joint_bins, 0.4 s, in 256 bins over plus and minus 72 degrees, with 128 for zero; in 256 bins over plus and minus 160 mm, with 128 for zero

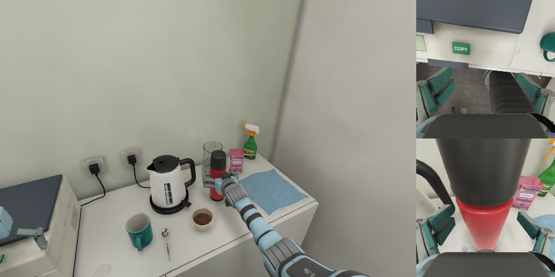R joints 28 22 59 3 -22 18, 627 -446 125, 88 -29 -38, -31 -95 -1, 120. L joints 68 0 46 0 -114 0, 552 212 229, 0 0 -100, 0 -100 0, 120. Torso joints 401. Camera 96 -50 706, 72 -47 -50, -54 -84 0

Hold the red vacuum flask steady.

130 127 123 128 132 127 255 128 128 127 128 128 128 255 128
